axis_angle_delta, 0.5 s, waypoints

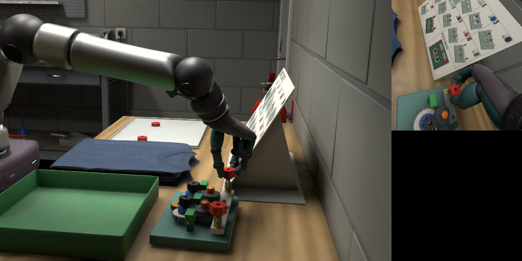R 699 -124 93, 0 0 -100, 70 72 0, 23, tips 15 26 124, 23 63 125, 6 65 125, -10 43 56, -22 42 51. Base. Camera 733 -1094 412, -11 97 -24, 99 11 2

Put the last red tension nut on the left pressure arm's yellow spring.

position: 0.0 0.0 -0.8; gripper: 0.9; thumb: 0.2 1.3 -0.3; index: -0.1 -0.8 -0.2; middle: 0.0 -0.5 -0.1; ring: 0.0 -0.1 0.0; little: 0.1 -0.1 0.1
base: 0.0 0.0 0.0
